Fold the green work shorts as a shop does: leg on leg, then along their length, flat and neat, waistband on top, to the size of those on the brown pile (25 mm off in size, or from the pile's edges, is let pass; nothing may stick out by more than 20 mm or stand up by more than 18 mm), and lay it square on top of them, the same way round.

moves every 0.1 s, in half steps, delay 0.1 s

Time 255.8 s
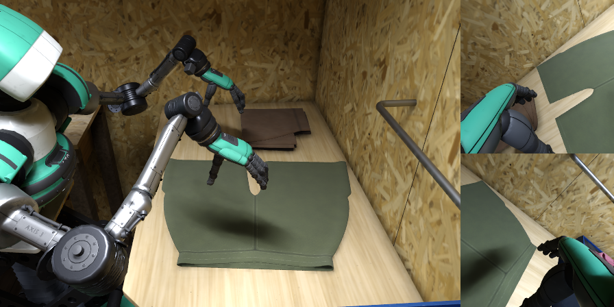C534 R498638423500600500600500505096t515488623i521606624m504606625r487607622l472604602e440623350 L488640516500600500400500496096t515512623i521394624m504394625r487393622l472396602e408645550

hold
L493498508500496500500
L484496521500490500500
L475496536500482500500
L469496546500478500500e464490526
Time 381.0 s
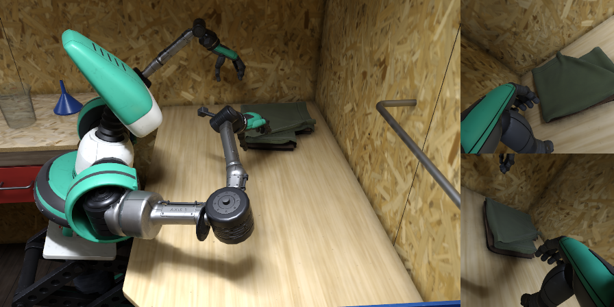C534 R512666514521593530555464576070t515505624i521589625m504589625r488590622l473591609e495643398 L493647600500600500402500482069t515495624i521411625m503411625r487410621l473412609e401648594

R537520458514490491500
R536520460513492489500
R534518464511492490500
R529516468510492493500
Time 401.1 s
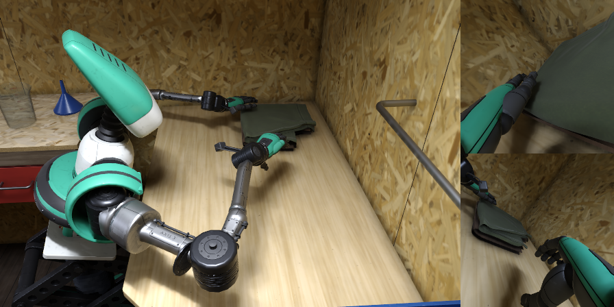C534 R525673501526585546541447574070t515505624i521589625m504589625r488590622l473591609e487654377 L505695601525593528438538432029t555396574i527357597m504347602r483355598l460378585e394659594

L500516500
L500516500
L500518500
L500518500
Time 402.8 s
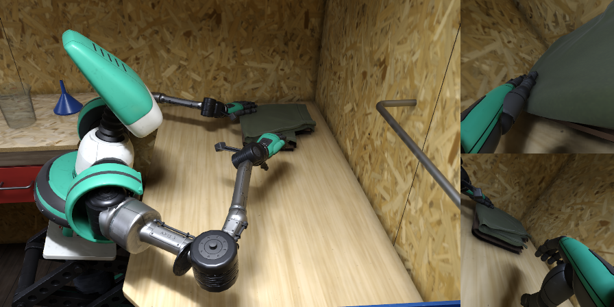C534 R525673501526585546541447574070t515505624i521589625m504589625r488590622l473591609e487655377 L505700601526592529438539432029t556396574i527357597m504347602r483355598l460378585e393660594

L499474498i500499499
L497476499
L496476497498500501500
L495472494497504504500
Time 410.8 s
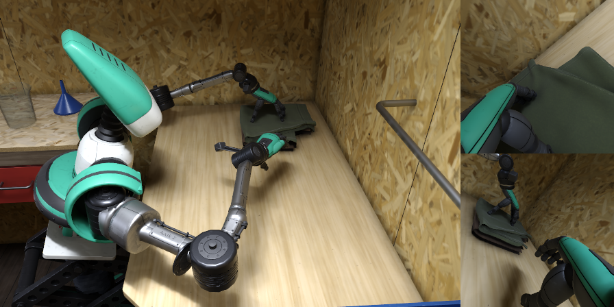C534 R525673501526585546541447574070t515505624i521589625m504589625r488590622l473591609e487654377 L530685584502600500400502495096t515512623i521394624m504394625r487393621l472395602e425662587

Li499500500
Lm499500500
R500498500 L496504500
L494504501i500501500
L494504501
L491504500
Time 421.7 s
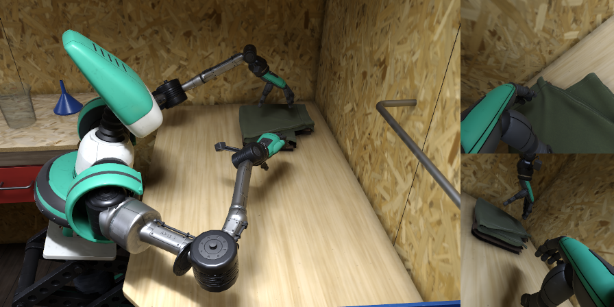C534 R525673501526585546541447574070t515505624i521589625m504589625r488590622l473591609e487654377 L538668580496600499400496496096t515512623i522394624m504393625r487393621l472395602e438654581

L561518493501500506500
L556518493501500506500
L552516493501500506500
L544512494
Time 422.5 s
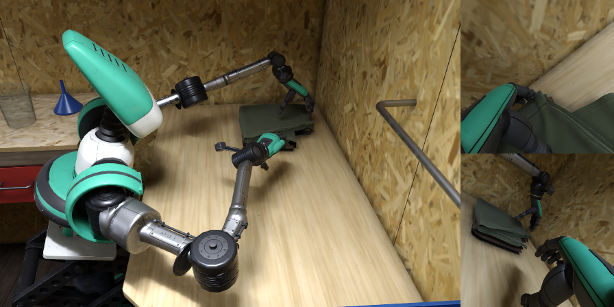C534 R525673501526585546541447574070t515505624i521589625m504589625r488590622l473591609e487654377 L556675577488599499401487496096t515512623i522394624m504393625r487393621l472395602e460641553

L499524503
L500522500
L499520498
L500518496
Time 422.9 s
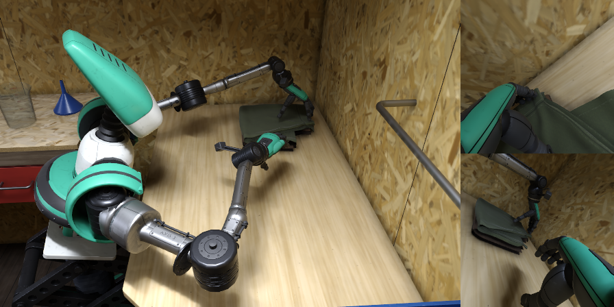C534 R525673501526585546541447574070t515505624i521589625m504589625r488590622l473591609e487654377 L556680577488599499401488496096t515512623i522394624m504393625r487393621l472395602e459645556

L499514498
L499512498
L498512496
L499510494
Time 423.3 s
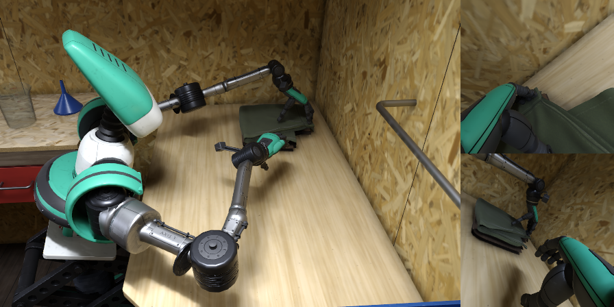C534 R525673501526585546541447574070t515505624i521589625m504589625r488590622l473591609e487654377 L556682577488599499401488496096t515512623i522394624m504393625r487393621l472395602e458648558

L500512496
L498510496i499500500m500501500
L497508495m500501500
L497510495
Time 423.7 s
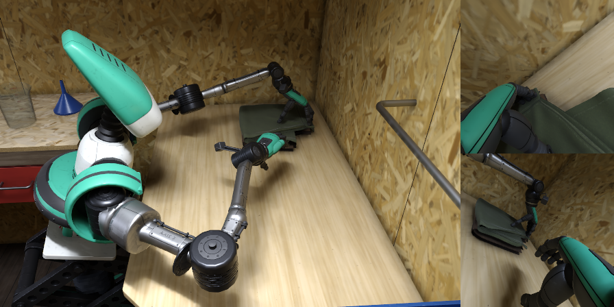C534 R525673501526585546541447574070t515505624i521589625m504589625r488590622l473591609e487654377 L556684576489599499401489496096t515512623i521394624m504393625r487393621l472395602e457650560

L498510492
L498510492
L498510492i501500500
L497510495m502502501
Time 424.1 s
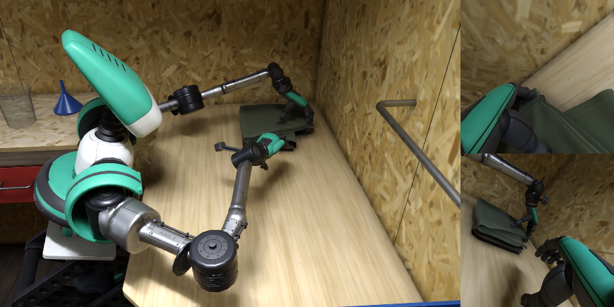C534 R525673501526585546541447574070t515505624i521589625m504589625r488590622l473591609e487654377 L556684575490599500401490495096t515512623i520394624m503392625r487393621l472395602e457652561

L497510495
L496510497500500504500m502503501
Lm503503501
Li501501500m503504501
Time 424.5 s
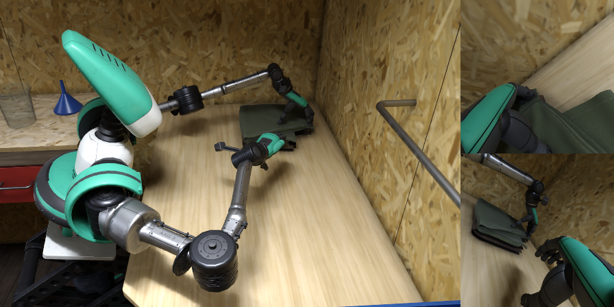C534 R525673501526585546541447574070t515505624i521589625m504589625r488590622l473591609e487654377 L556685575490599500401490495096t515512623i521394624m503392625r487393621l472395602e456652561

hold
hold
Lm503504502
L496506497
L496496497
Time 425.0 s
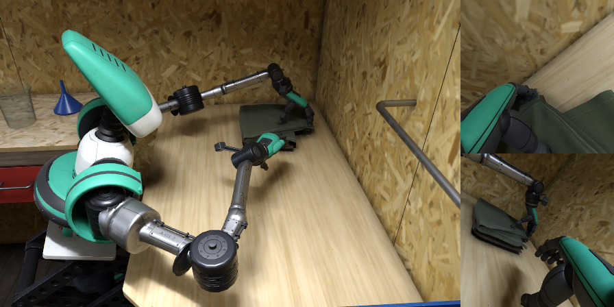C534 R525673501526585546541447574070t515505624i521589625m504589625r488590622l473591609e487654377 L556685575490599500401490495096t515512623i521394624m504393625r487393621l472395602e456652562

L496486497m502505501
L496480497i500502501
L496474497i500501501
L496472497i499500500m499500500
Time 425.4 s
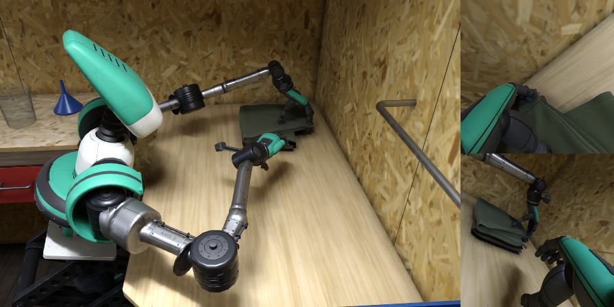C534 R525673501526585546541447574070t515505624i521589625m504589625r488590622l473591609e487654377 L556682574488599500401488495096t515512623i522395624m506397626r487393621l472395602e457651561

L497472499m499497499
L500474500i500499500m499497499
L492474502499500498500
L470476508500500496500m499499500e464512555
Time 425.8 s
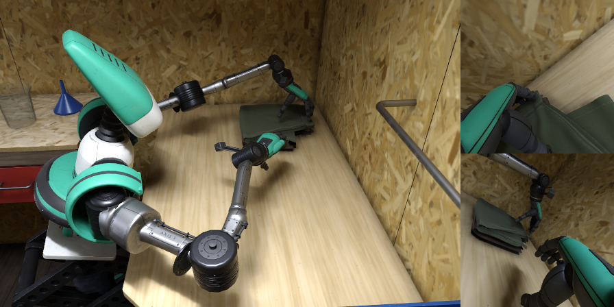C534 R525673501526585546541447574070t515505624i521589625m504589625r488590622l473591609e487654377 L555677574488599500401488495096t515512623i521397625m505395625r487393621l472395602e458647559

L449478513501500493500
L439480516499500494500
L440478513499500494500
L441478511499500494500
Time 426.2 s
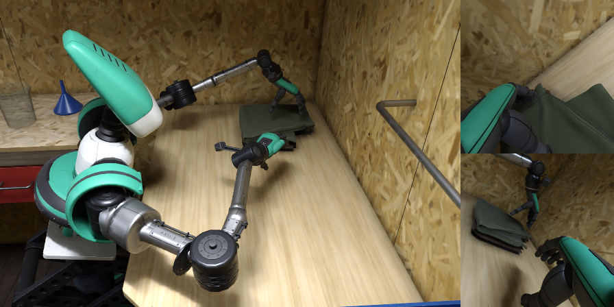C534 R525673501526585546541447574070t515505624i521589625m504589625r488590622l473591609e487654377 L546672577493600500400493495096t515512623i521394624m504394625r487393621l472395602e448651572

L441478511499500494500
L442478512499500494500
L443478514499500494500
L442480512499500494500
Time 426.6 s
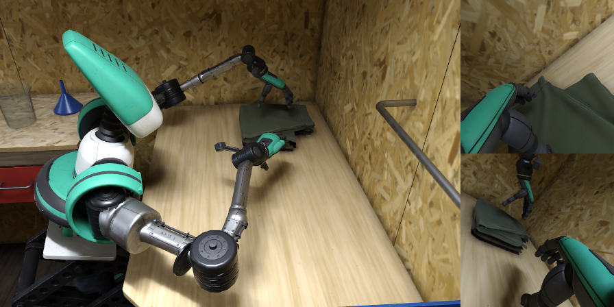C534 R525673501526585546541447574070t515505624i521589625m504589625r488590622l473591609e487654377 L534667579498600501400498495096t515512623i521394624m504394625r487393621l472395602e437654582

L450482511499500494500
L472490507
L492496502
hold
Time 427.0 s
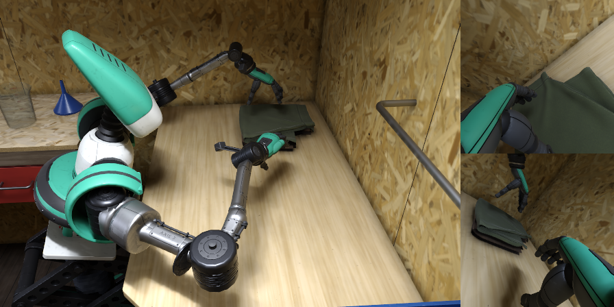C534 R525673501526585546541447574070t515505624i521589625m504589625r488590622l473591609e487654377 L526664581502600500400502495096t515512623i521394624m504394625r487393621l472395602e427656587

L500500500
hold
hold
L498498501
hold
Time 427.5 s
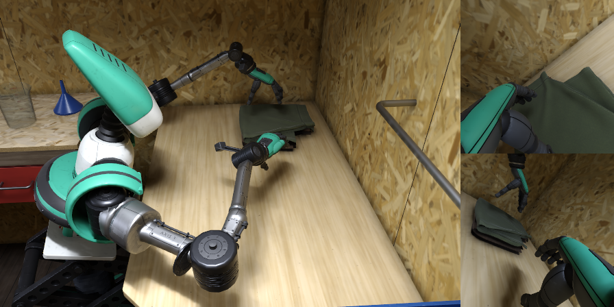C534 R525673501526585546541447574070t515505624i521589625m504589625r488590622l473591609e487654377 L526664581501600500400501495096t515512623i521394624m504394625r487393621l472395602e427656587

hold
R492492493499502503500t500498500i500501500m500501500r500501500l500502499 L487492500500498500500
R487484486495506504500t500497500i500503500m500503500r500503500l500503499 L471484499500496500500
R482476480494508505500t500497500 L458476496500492500500
R480474476494508505500t500497500i500502500m500502500r500503500l499504499 L453474494500490500500
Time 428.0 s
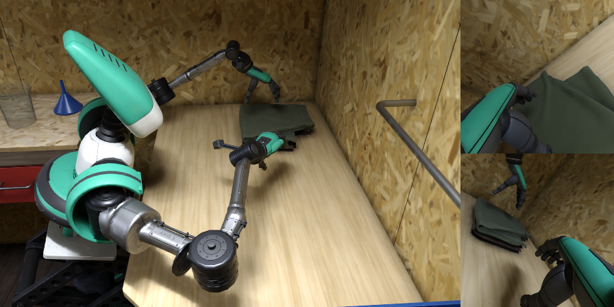C534 R524671499526586544544449574074t515503624i521591625m504591626r488592622l473592608e487654376 L523662581501600500400501493096t515512623i521394624m504394625r487393621l472395602e425656588

R476472474492508506500t500497500i500502500m500502500r500503500l500503499 L448470494500490500500e460488515
R475470472490510507500t500497500i500503500m500503500l500503499 L444468494499490503500e462482514
R473464471490512507500t500497500i500504500m500504500r500503500l500504498 L437464493499488503500
R471464467489512510500 L435464494498486501500
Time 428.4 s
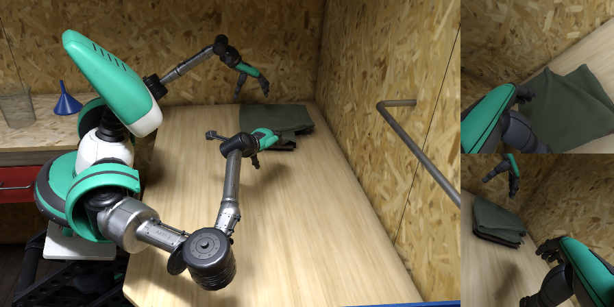C534 R519666493525590537551455573081t515499624i521594626m504594626r488595622l472595607e485649374 L512656580501600500401501485096t515512623i521394624m504394625r487393621l472395602e418653591

R471462467489512510500t500496500i500504500m500504500r500504500l500504498e490468489 L432462493500486500500
R471464467489512510500e490466494 L432462493501486502500
R471462467488512508500t500496500i500504500m500504500r500505500l499506497 L432462493499486503500
R471462467488510508500 L433462494498488501500
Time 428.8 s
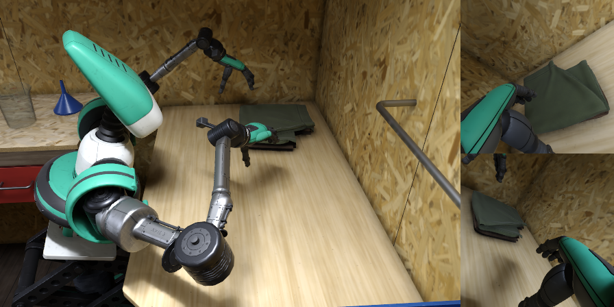C534 R513658486522593528560464571090t515494624i521599625m504599626r488599622l473597606e483644372 L498649579501600501403501475096t515512623i521394624m504394625r487393621l472395602e409651593

R472466469488510508500t500497500i500503500m500504500r500504499l499505498 L435464494498488501500
R475468470491510509500t500497499 L439466494499488503500
R478470473491510509500t500497499i500502499m500504500r500503500l500504498 L446470495501490502500
R482474476490510507500t500498499i500503499r500503500 L451472495501490502500
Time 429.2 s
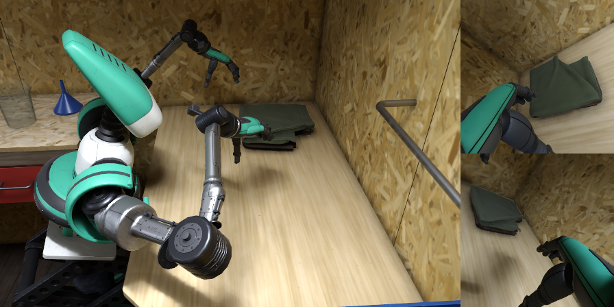C534 R507651480518596520567473569096t515490624i521602626m504603626r487604621l472602604e481639371 L485642577501600500406501467096t515512623i521394624m504394625r487393621l472395602e402649594

R482476480492508506500t500498500m500503500l500502499 L458476496500492500500
R483480484495506504500r500501500 L465480497498494501500
R490488489496502502500 L479488497
hold
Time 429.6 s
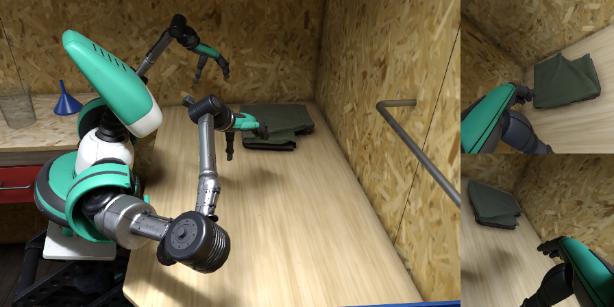C534 R504647476516598515572478566096t515488623i522605625m504606626r487606621l472604602e480635371 L477637577501600500407501462096t515512623i521394624m504394625r487393621l472395602e399648594

hold
hold
hold
hold
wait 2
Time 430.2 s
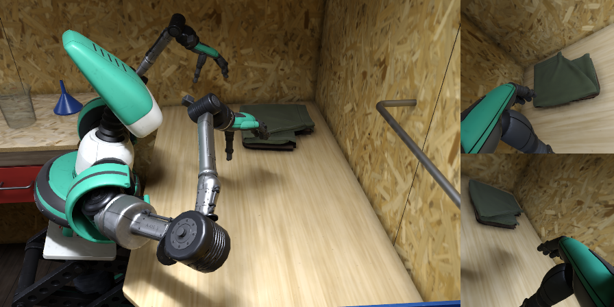C534 R504647475515598514572479567096t515488623i522605624m504607626r487607622l472604602e480635371 L476637577500600500408500462096t515512623i521394624m504394625r487393621l472395602e399647594

L502500499
hold
hold
hold
hold
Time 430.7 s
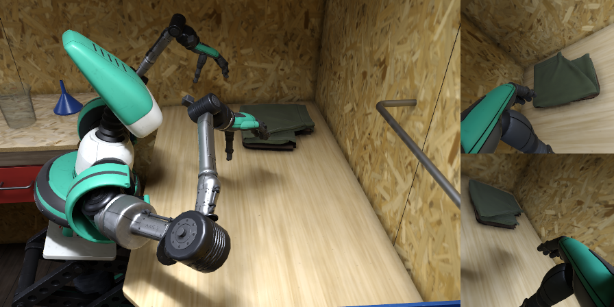C534 R504647475515598514572479567096t515488623i522605624m504607626r487607622l472604602e480635371 L477637576500600500408500462096t515512623i521394624m504394625r487393621l472395602e399647594

hold
hold
hold
hold
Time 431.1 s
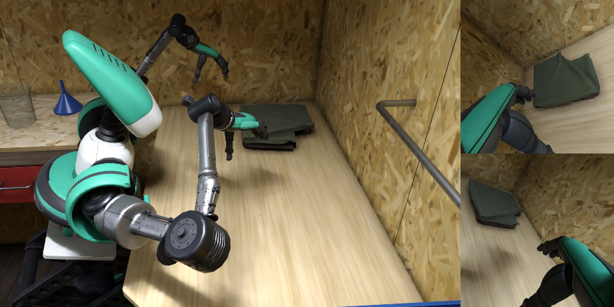C534 R504647475515598514572479567096t515488623i522605624m504607626r487607622l472604602e480635371 L477637576500600500408500462096t515512623i521394624m504394625r487393621l472395602e399647594

hold
hold
hold
hold
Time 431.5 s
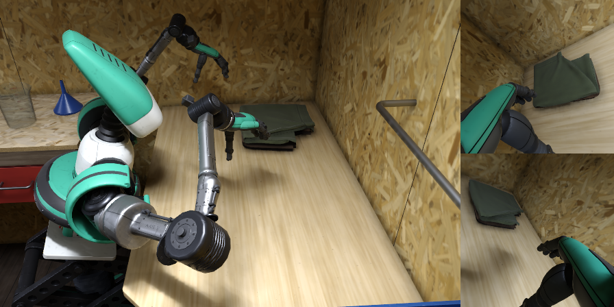C534 R504647475515598514572479567096t515488623i522605624m504607626r487607622l472604602e480635371 L477637576500600500408500462096t515512623i521394624m504394625r487393621l472395602e399647594

done
